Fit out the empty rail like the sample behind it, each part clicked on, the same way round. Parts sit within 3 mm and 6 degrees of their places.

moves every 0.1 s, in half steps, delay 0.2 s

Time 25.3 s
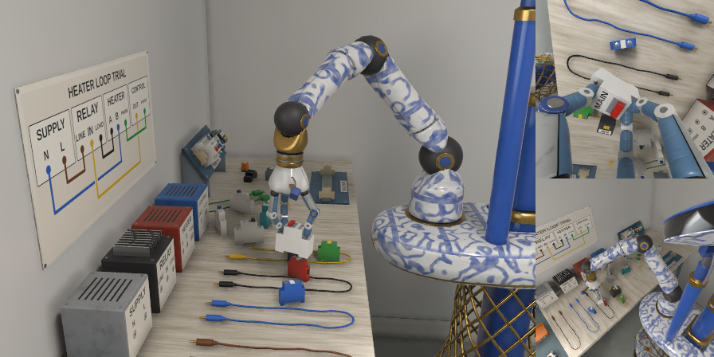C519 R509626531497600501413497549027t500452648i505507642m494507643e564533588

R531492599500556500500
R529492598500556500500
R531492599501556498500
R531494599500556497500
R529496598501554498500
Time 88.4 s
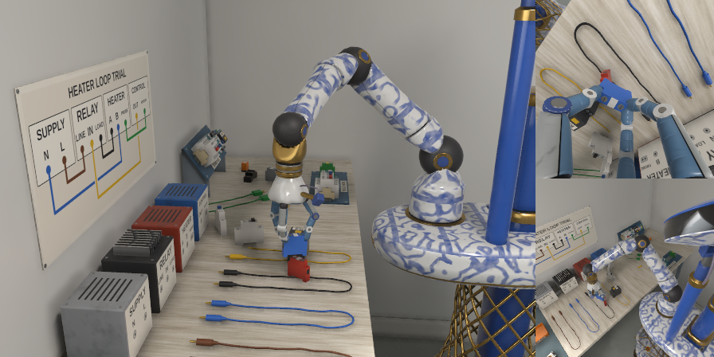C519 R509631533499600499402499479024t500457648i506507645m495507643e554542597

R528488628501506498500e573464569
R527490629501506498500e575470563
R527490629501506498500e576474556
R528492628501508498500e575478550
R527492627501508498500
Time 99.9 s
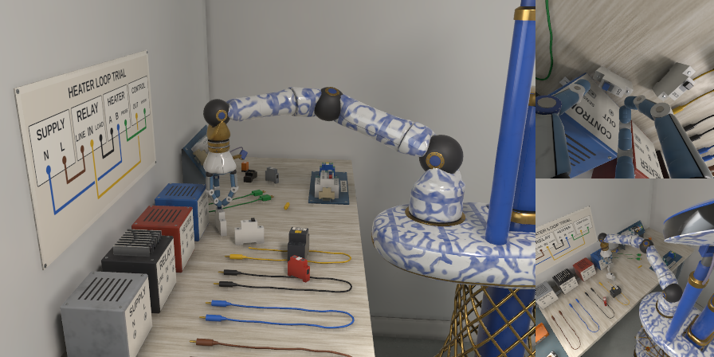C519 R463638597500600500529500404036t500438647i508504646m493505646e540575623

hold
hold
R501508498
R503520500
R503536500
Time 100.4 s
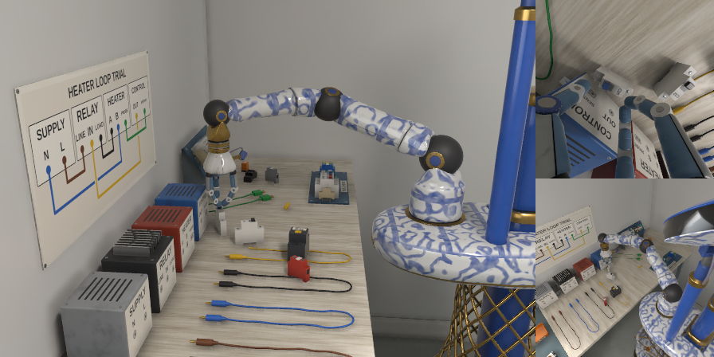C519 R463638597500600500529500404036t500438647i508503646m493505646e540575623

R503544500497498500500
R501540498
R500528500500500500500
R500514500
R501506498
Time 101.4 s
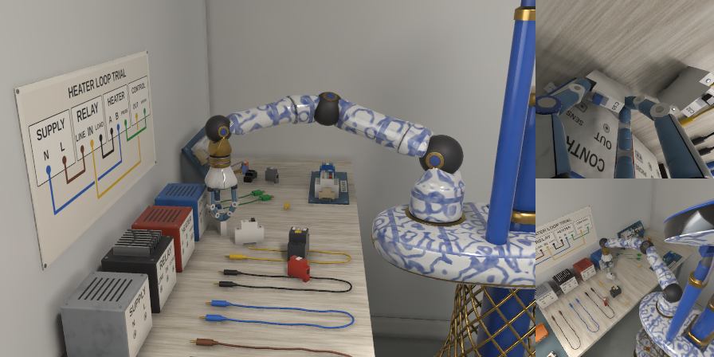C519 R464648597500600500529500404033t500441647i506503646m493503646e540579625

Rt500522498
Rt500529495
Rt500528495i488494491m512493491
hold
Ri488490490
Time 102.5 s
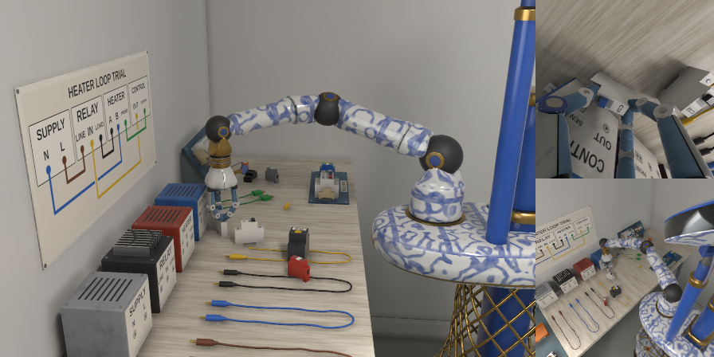C519 R463648597500600500529500404028t500452647i505507644m494508645e540578625

R547438556500534500500
R561446574500542500500
R567458579500546500500
R569466581500550500500e573458556
R567470582498550499500
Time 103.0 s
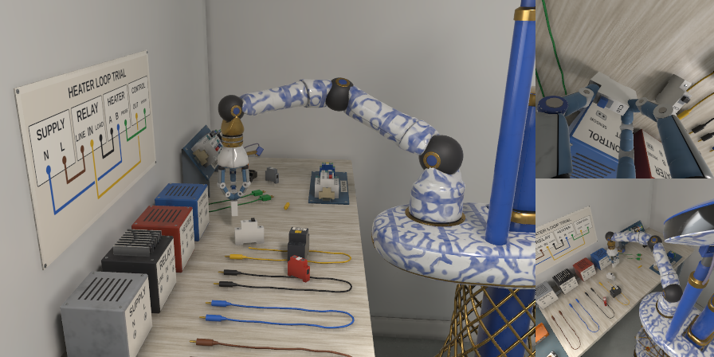C519 R475635611499600500501500400028t500452647i505507644m494508645e553567637

R567476582500550497500
R569480583500550497500
R570482582501548498500e575470532
R570482582501548498500e574474529
R567484582500550500500
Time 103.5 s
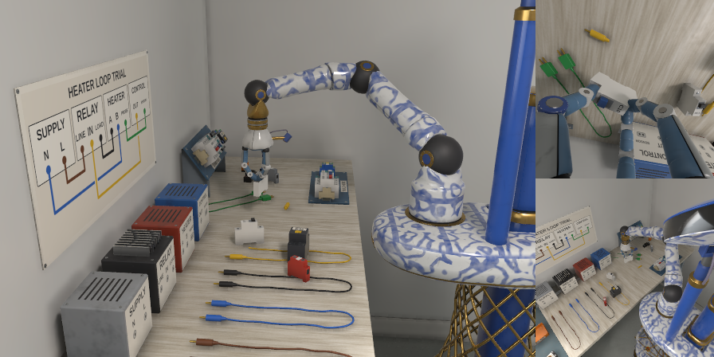C519 R493629632500600500457500410028t500452647i505507644m494508645e572558647

R567486582498550499500
R570488582500548497500
R569490581501548498500e563482507
R569492581501548498500e561486508
R570492582500550500500e557488505
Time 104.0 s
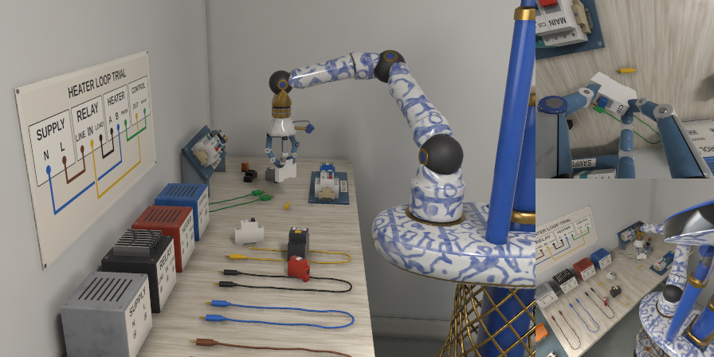C519 R512625656500600500420500440028t500452647i505507644m494508645e591552651

R569492583500550500500
R569494581501548498500
R569496581500548497500
R569500581500548497500e539500503
R569504581500548500500e536504506
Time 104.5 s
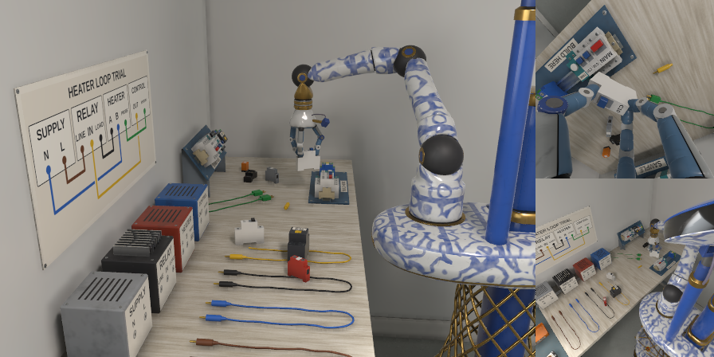C519 R528624675500600499403500477028t500452647i505507644m494508645e605549652

R564514577501546498500e532508508
R547544556501534498500
R528576533501520498500
R510574513
R503550503
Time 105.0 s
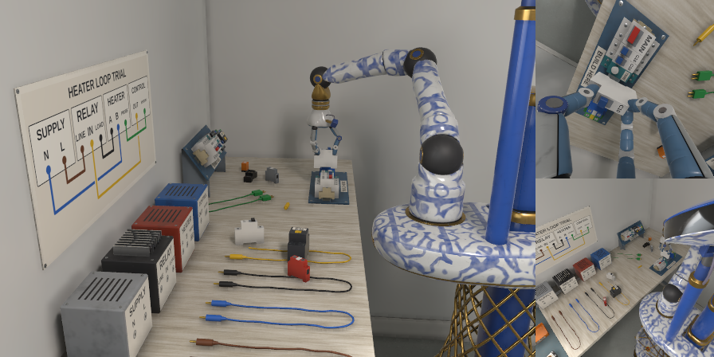C519 R542636692501600499401501512028t500452647i505507644m494508645e611552655

R501524498
hold
hold
hold
hold
R499510492
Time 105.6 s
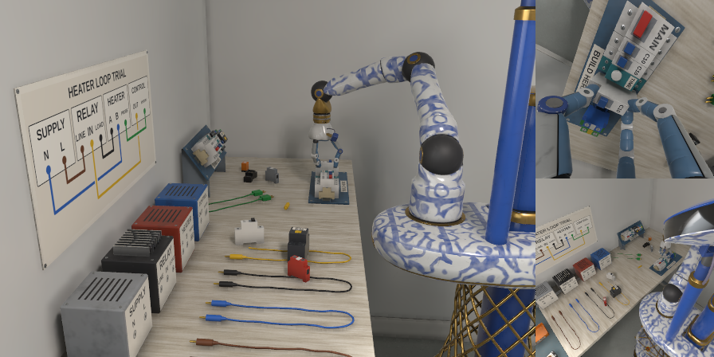C519 R542640692501600499401501511028t500452647i505507644m494508645e611554657

R500520484502500501500
R501528486e505506504
R502530491e504512508
R499530494e498514509
R500526497e497510507
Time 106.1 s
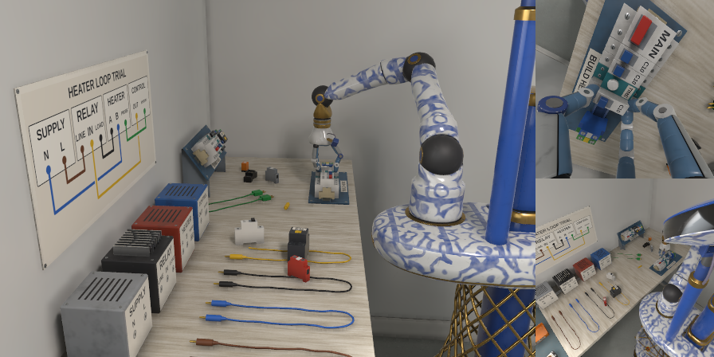C519 R542646690500600500401500511028t500452647i505507644m494508645e612556657

R498530499e497512507
R498536499e498514509
Re504514508
hold
R500520500
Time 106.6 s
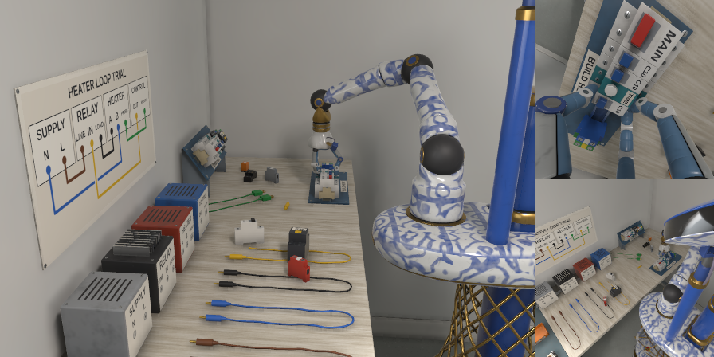C519 R542647690502600501401502511028t500452646i505507643m494507643e610556658

R500508500
R500498500
R500492500
hold
R498494499
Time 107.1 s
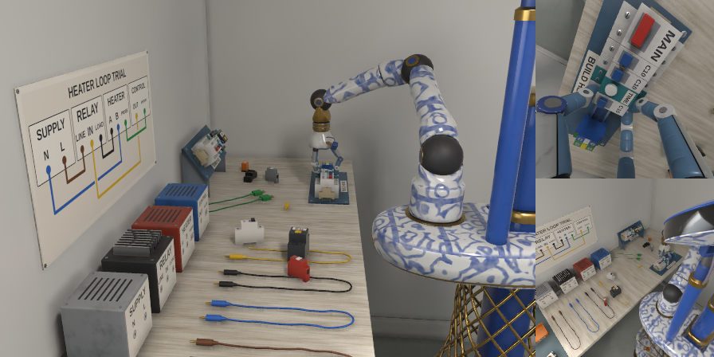C519 R542647690501600500401501511028t500452647i505507644m494507644e611556658

R498494499
hold
Rt500498500i499500500m499495503
Rt500473498m501490502
Rt500467494i500500499m502485500
Rt500473495i499500499m501485499
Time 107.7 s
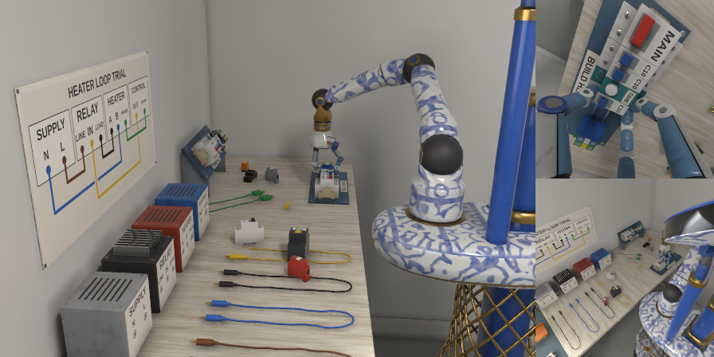C519 R542646690500600500401500511030t500449647i506508644m493507647e611555657

Rt500501500m502486496
Rt500514503m502488494
Rt500515503m498491495
Rt500508502m495494497
Rm495496497
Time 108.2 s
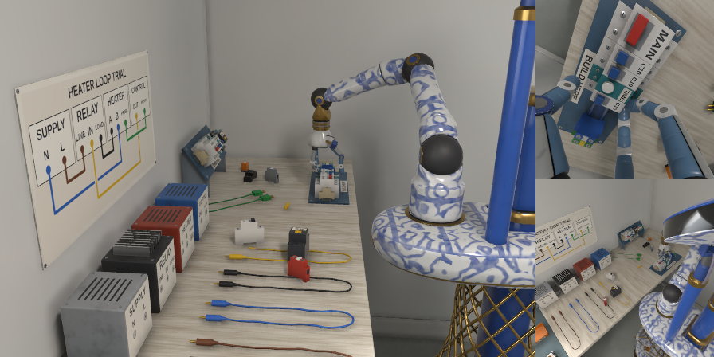C519 R541646689499600500401499511041t500432645i506508644m493503648e611555657

Rm497496496
Rt500501500m500495496
Rm503494498
Rm506493499
R504496501m509491499
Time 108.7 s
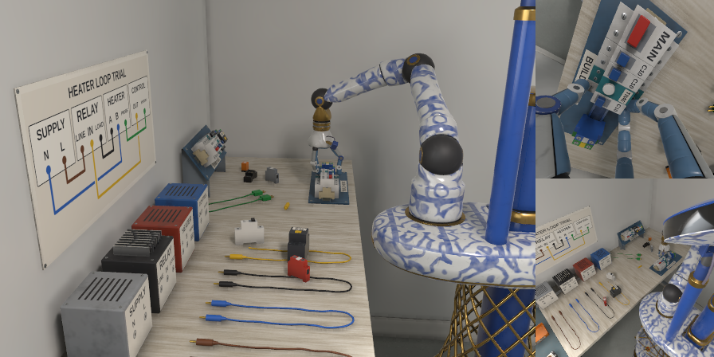C519 R541646689500600500401500511039t500437647i505508644m490505645e611555657

R497488500m509491499
R488476496501498498500m510491498
R469452481501486498500m509491496
R449434464500474500500m507496494e476486488
R431440452500462500500i500498501m498504498e464494494
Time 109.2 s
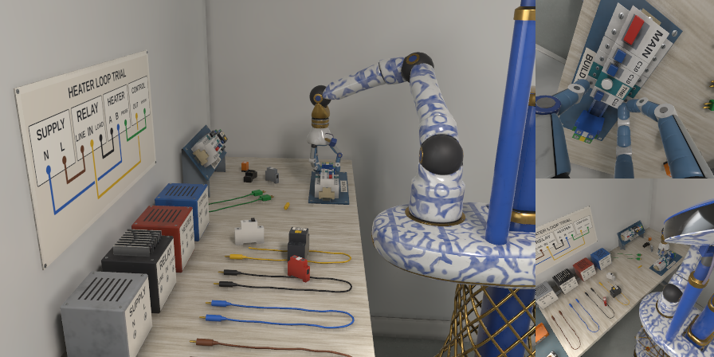C519 R539641688500600501400500507034t500438647i506508644m498497647e609553656

R422456447498456499500i501497502m494508501
R415470442498454499500t500501500i501496502
R414480441500452500500m496505502
R414490441500452500500m498503501
R420498443499454502500e437524498
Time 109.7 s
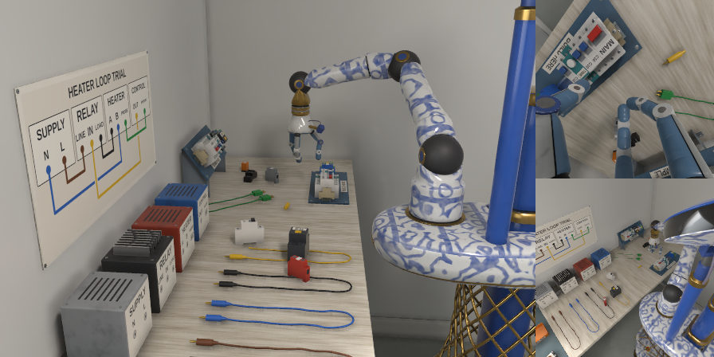C519 R519629674500600500405500469036t500438647i508506647m494502646e596553654

R440504457499466502500i499499500e453524501
R464510474500480500500
R483508489
hold
R500500500500498503500
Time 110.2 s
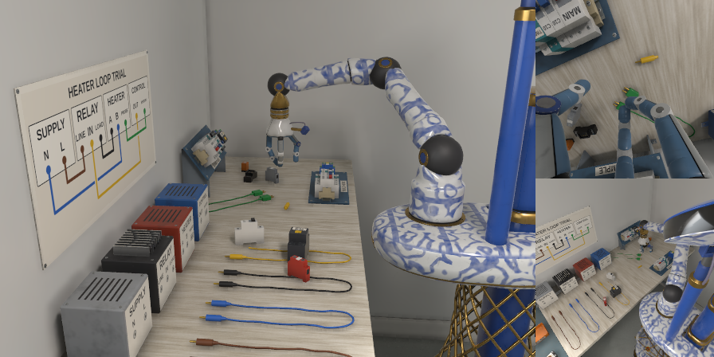C519 R505631664501600500416501446036t500438647i507505647m492504646e585558654

hold
R500498500500500500500
hold
hold
hold
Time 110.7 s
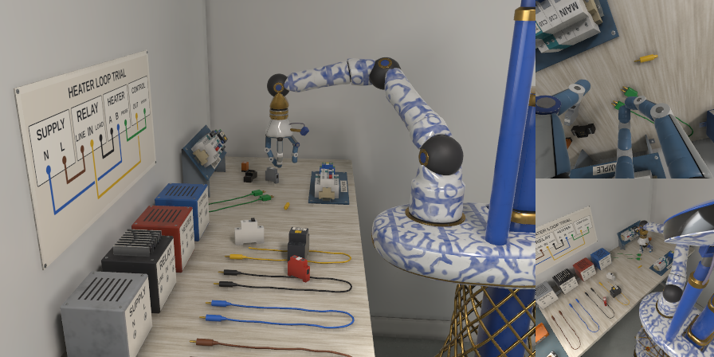C519 R505630664500600500416500445036t500438647i507505647m492504646e585558654

B500496500
B500489500
B500480500
B500472500
B500465500
B500458500
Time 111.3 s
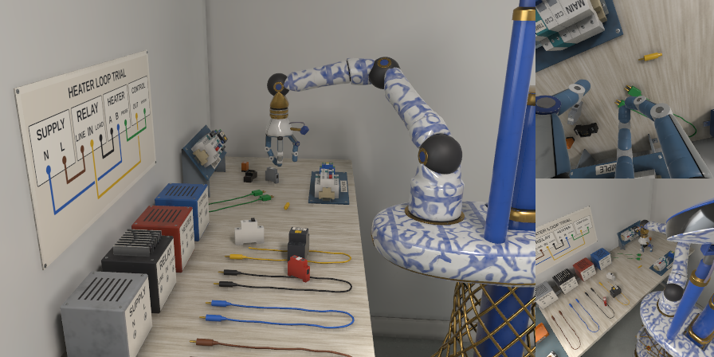C519 R506630670500600500416500445036t500438647i507505647m492504646e586558661

B500453499
B500449499
B500447500
B500445500
B499444500
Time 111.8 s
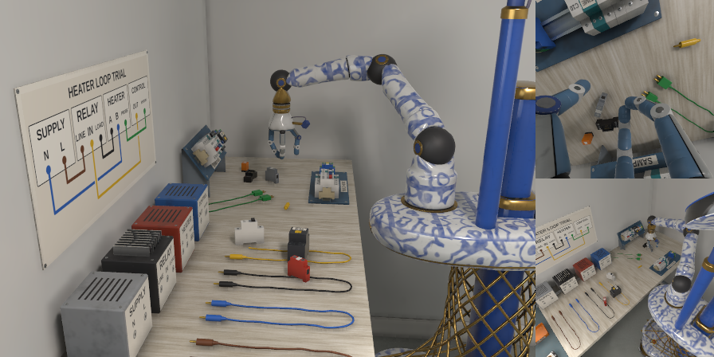C519 R509630696500600500416500445036t500438647i507505647m492504646e589558686

B499445499
B500448500
B501452500
B500456500
B500462499
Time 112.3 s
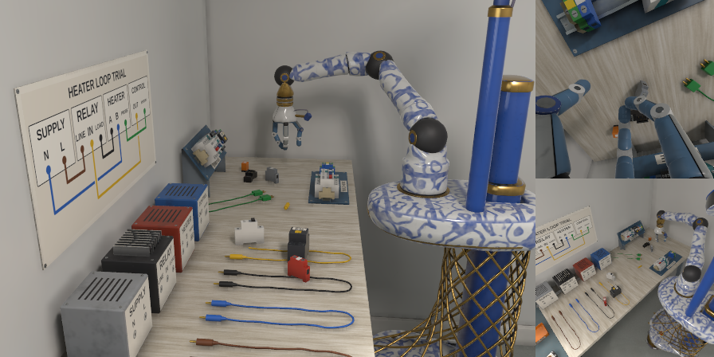C519 R512630722500600500416500445036t500438647i507505647m492504646e592558713

B500469500
B500477500
R500500497 B500485500
hold
hold
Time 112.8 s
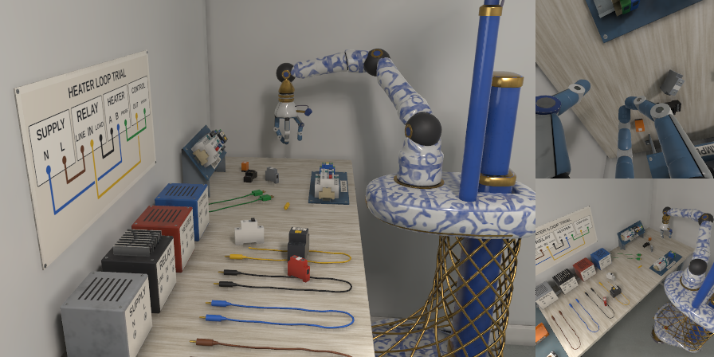C519 R514630739500600500416500445036t500438647i507505647m492504646e594558728

hold
hold
hold
R494488495500496500500
R482480488500490500500
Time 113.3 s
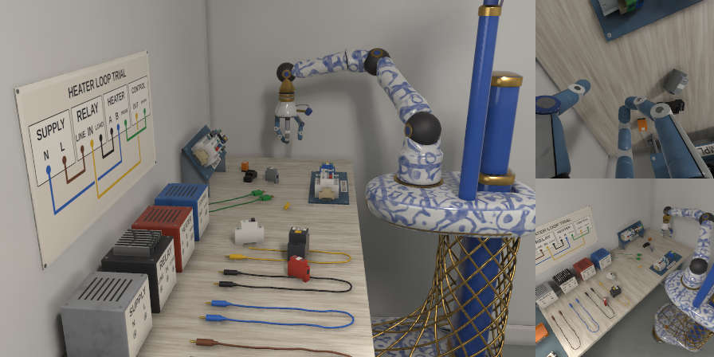C519 R514630739500600500416500445036t500438647i507505647m492504646e594558728

R453484470500476500500
R425498450500460500500
R411510439500452500500
R411518439500452500500
R412526440500452500500e414548470
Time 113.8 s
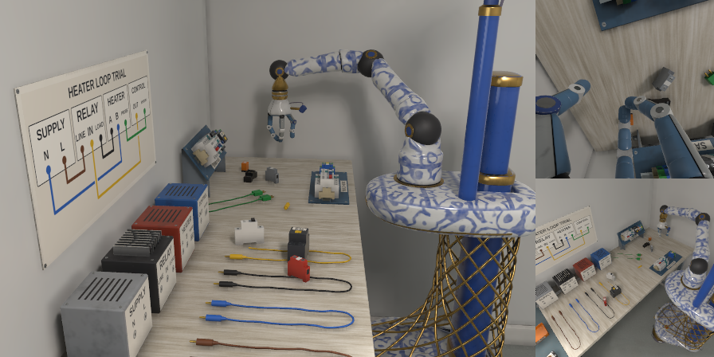C519 R503628731500600500430500429036t500438647i507505647m492504646e581562725

R413536443502454501500e418552465
R420552446502456501500e422556463
R432564453502462501500
R457562471502476501500
R480548489
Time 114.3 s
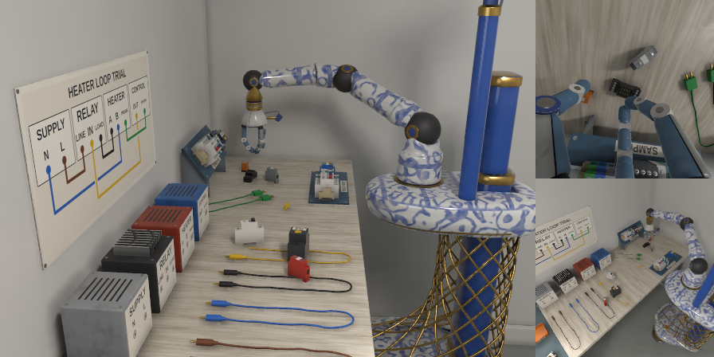C519 R481638716501600500465500406036t500438647i507505647m492504646e560575715

R496524499500498503500
hold
R502500501
hold
R500502500
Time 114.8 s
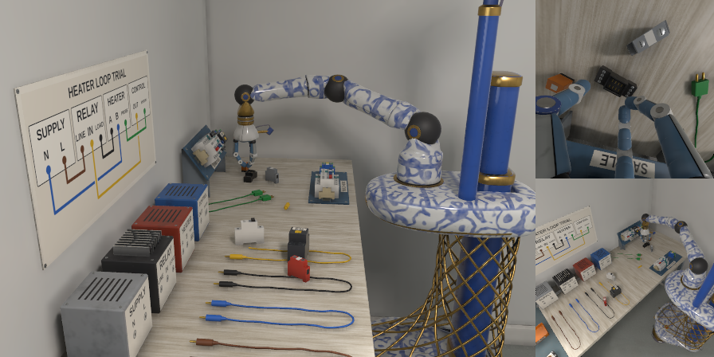C519 R477646714500600500472500404036t500438647i507505647m492504646e558579714

R504516498498502499500
R508532496
R508540496
R504538498
R500524500
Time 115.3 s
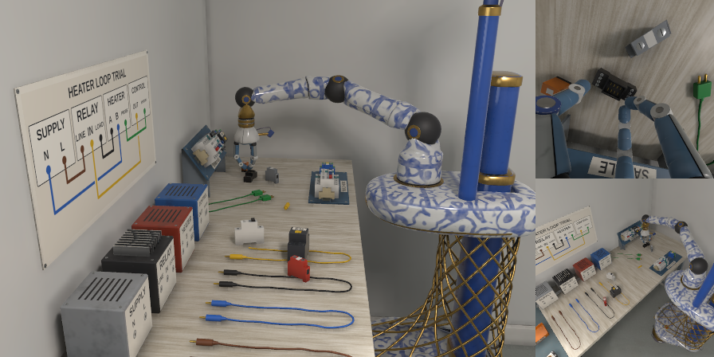C519 R478651713500600500471500404036t500438647i507505647m492504646e559580716

hold
R500500500
hold
Rt500515500i501500500m508496494
Rt500528500i495497496m511494491
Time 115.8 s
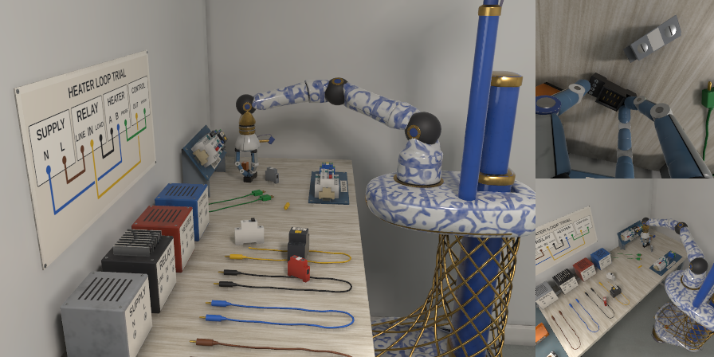C519 R478655713500600500471500404036t500439647i507504647m493504646e559582716

Ri488493490m511494491
Rt500516499i487493490m510495491
Rt500522497m509494491
Rt500523496
hold
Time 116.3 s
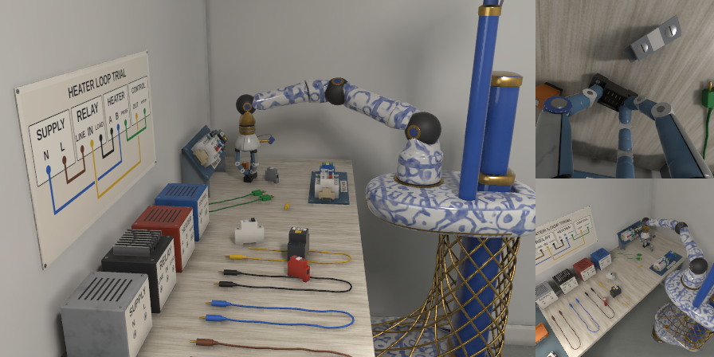C519 R478655713500600500471500404021t500458648i507504645m496503642e559582716

hold
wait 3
R500498500
R500484500
R506464499500504500500
R527438498500516500500e528462513
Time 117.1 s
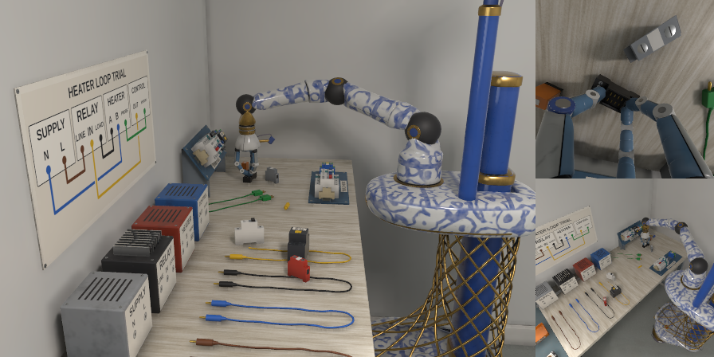C519 R478654713500600500471500404021t500461648i507507645m496506642e559581716

R552424496500532500500e552442524
R576434492500544500500e572432532
R591454489500554500500
R598472489498558499500
R600480490498560499500
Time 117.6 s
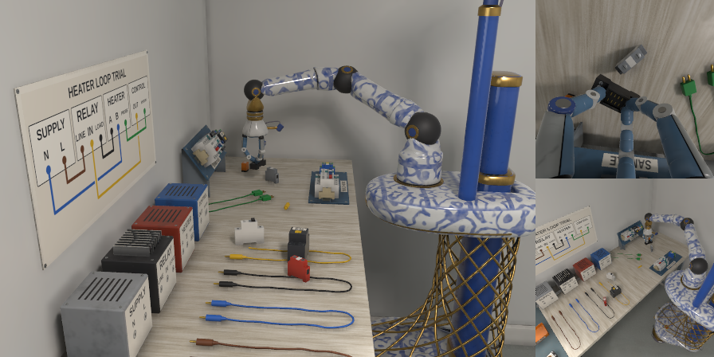C519 R490640712500600501448500414021t500461648i507507645m496506642e573566721

R601486489498560499500
R601490489498560499500e585440496
R601494489498560499500e584444491
R601498489498560499500e582444481
R601502489498562499500e579444471
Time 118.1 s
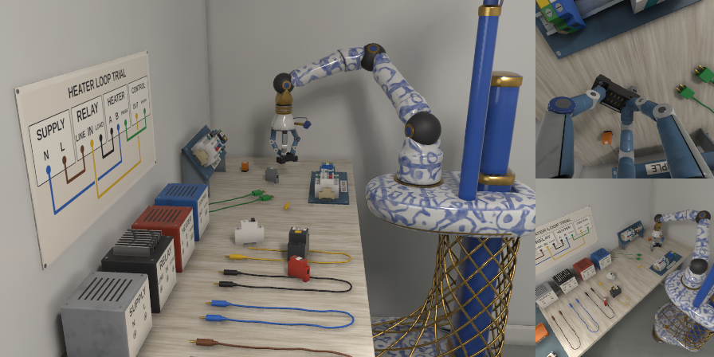C519 R516636709500600501412500453021t500461648i507507645m496506642e595549722

R601510489497560497500
R593528490497556497500
R579546491498548499500
R548550495498528499500
R520542498
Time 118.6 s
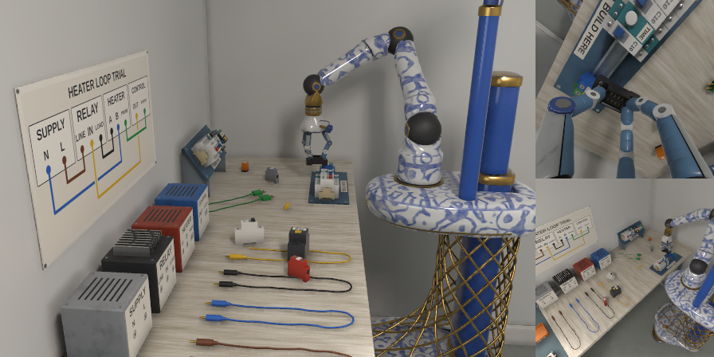C519 R541640707500600500400500503021t500461648i507507645m496506642e612537713

R503524500
hold
hold
R500500500
R500502500
